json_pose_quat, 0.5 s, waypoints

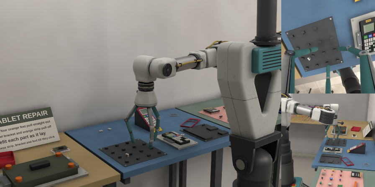R 446 63 39, -1 2 -100, -77 -63 -1, 80, tips 0 -46 199, 40 23 198, -40 23 198. Base. Camera -651 942 608, 76 -59 -26, -62 -79 -1
{"arm": {"position": [0.446, 0.063, 0.039], "rotation": [0.007, -0.904, 0.428, 0.008], "gripper": 0.080, "thumb": [0.000, -0.046, 0.199], "index": [0.040, 0.023, 0.198], "middle": [-0.040, 0.023, 0.198]}, "base": [0.000, 0.000, 0.000]}

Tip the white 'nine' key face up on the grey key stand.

{"arm": {"position": [0.436, 0.191, 0.034], "rotation": [0.019, -0.913, 0.406, 0.015], "gripper": 0.084, "thumb": [0.000, -0.048, 0.199], "index": [0.042, 0.024, 0.199], "middle": [-0.042, 0.024, 0.199]}}
